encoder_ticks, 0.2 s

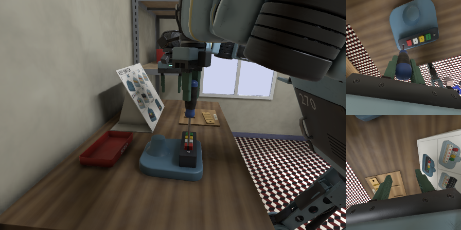R joints 126 40 -91 83 -83 96 -47, 575 -257 183, -1 0 -100, 100 1 -1, 58. L joints 128 26 -83 96 102 -101 -139, 488 94 242, 0 0 -100, -52 -86 0, 29. Torso joints 407. Base. Camera 487 644 364, 8 -95 -31, -100 -9 2
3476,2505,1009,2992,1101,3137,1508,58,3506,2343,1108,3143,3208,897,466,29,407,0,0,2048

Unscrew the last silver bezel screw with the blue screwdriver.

3476,2505,1009,2992,1101,3137,1508,58,3493,2345,1110,3149,3197,899,429,0,407,0,0,2048
